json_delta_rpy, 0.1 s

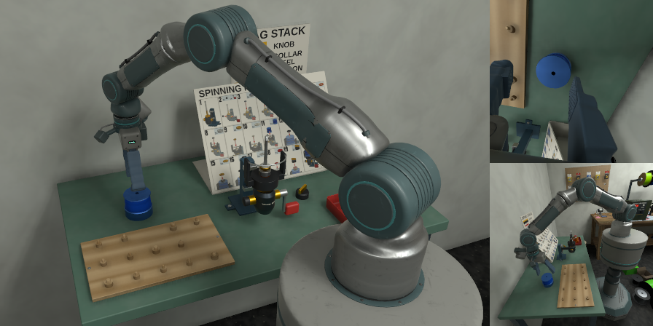R 517 510 106, 1 1 -100, 95 31 1, 86. Base. Camera -631 266 836, 85 -4 -52, -3 -100 2

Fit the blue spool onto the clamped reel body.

{"arm": {"position": {"x": 2.0, "y": -0.4, "z": -12.1}, "grip": 0.92}}
